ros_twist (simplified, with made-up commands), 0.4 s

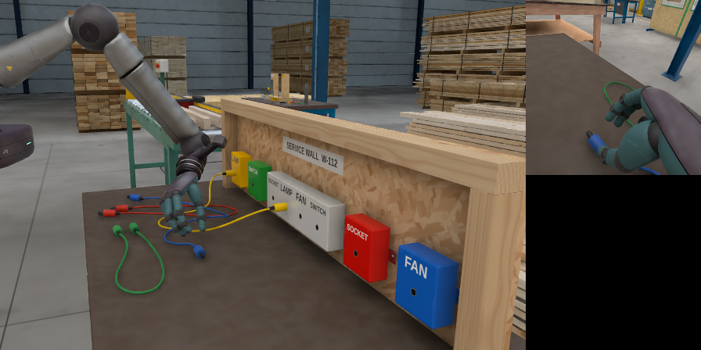R 592 -139 62, 32 -42 -85, -62 -77 14, 35, tips 15 22 125, 24 72 125, 6 72 125, -10 40 66, -21 39 59. Base. Camera 701 -1123 412, 4 97 -23, 100 -5 0

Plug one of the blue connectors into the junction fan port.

twist: {linear: {x: 0.019, y: -0.015, z: -0.019}, angular: {x: 0.00, y: -0.02, z: -0.66}}
gripper: {position: 0.035}
thumb: {thumb_x: 0.000, thumb_y: 0.000, thumb_z: 0.000}
index: {index_x: 0.000, index_y: 0.000, index_z: 0.000}
middle: {middle_x: 0.000, middle_y: 0.000, middle_z: 0.000}
ring: {ring_x: 0.000, ring_y: 0.000, ring_z: 0.000}
little: {little_x: 0.000, little_y: 0.000, little_z: 0.000}
cmd_vel: {linear: {x: 0.000, y: 0.000}, angular: {z: 0.000}}
